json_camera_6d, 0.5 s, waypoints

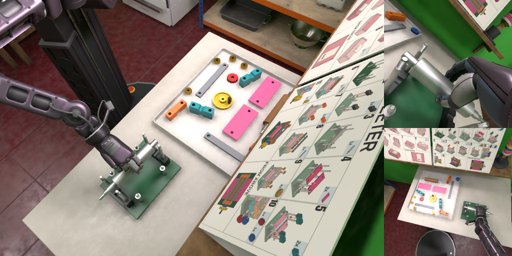R -162 100 735, 21 58 79, 75 42 -51, 30, tips 14 17 105, 19 60 106, 5 60 106, -8 36 47, -18 35 43. Base. Camera 802, -4 -48 -88
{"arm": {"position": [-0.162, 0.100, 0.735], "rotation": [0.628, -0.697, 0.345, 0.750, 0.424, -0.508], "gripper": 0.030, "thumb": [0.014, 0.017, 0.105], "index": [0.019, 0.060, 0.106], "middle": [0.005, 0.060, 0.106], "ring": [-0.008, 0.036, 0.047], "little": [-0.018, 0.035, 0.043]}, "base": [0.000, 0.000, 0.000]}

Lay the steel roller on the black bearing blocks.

{"arm": {"position": [-0.161, 0.112, 0.758], "rotation": [0.628, -0.697, 0.347, 0.750, 0.425, -0.507], "gripper": 0.015, "thumb": [0.014, 0.039, 0.099], "index": [0.018, 0.048, 0.103], "middle": [0.005, 0.050, 0.102], "ring": [-0.009, 0.036, 0.047], "little": [-0.018, 0.034, 0.044]}, "base": [0.000, 0.000, 0.000]}
